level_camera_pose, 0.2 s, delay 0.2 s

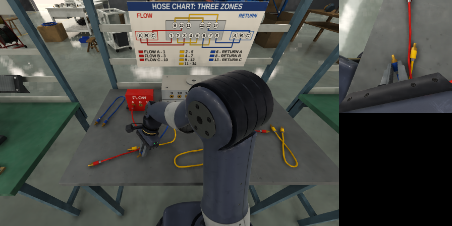R -120 554 323, -30 92 -24, -61 1 79, 15. Base. Head 0 44. Camera 585, 0 69 72, 100 0 0
R470638331470592476439501579015 B500500500 E500500

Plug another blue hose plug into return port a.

R482617333463592485465501594000 E499500
